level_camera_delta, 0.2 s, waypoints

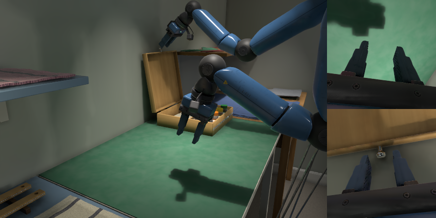R 5 38 1342, -60 71 36, -52 0 -85, 40. L 75 297 744, -27 95 16, -81 -31 49, 46. Base. Camera 426, 0 27 96, 100 1 0

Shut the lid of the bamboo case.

R493509506500500500497 B500500500
